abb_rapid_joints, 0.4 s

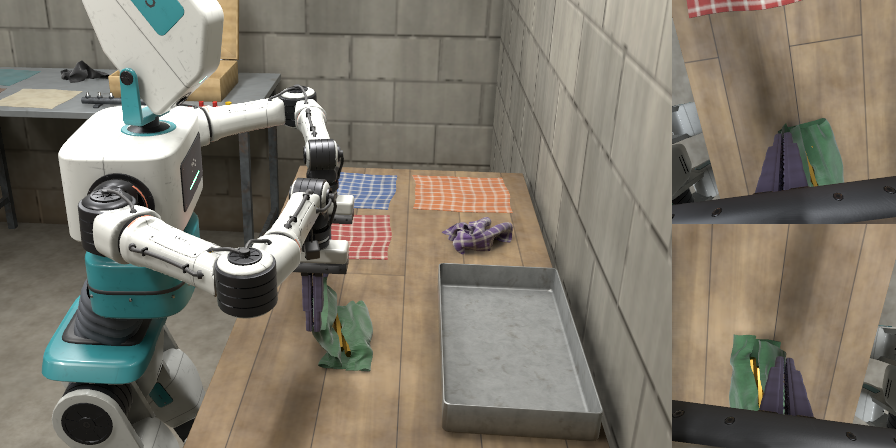R joints 88 41 -86 119 89 -93 -6, 380 -140 88, 1 0 -100, -100 10 -1, 3. L joints 95 29 -94 111 93 -87 -13, 391 78 88, 0 0 -100, 100 -9 0, 2. Torso joints 335. Base. Camera 432 -1441 876, -1 91 -41, 100 1 0
T_ROB_R: MoveAbsJ [88.0,41.2,-86.2,119.4,89.3,-92.6,-6.2], vmax, fine, tool0;
T_ROB_R: g_MoveTo 3.3;
T_ROB_L: MoveAbsJ [94.7,28.8,-93.8,111.3,93.2,-86.9,-13.1], vmax, fine, tool0;
T_ROB_L: g_MoveTo 2.4;
Set_torso [334.5];
Set_base [0.0,0.0,0.0];

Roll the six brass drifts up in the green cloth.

T_ROB_R: MoveAbsJ [85.3,41.9,-87.9,127.0,86.3,-91.1,0.5], vmax, fine, tool0;
T_ROB_R: g_MoveTo 6.1;
T_ROB_L: MoveAbsJ [93.7,30.0,-96.8,119.3,90.6,-84.0,-6.4], vmax, fine, tool0;
T_ROB_L: g_MoveTo 5.5;
Set_torso [332.6];
Set_base [-0.1,0.0,0.0];
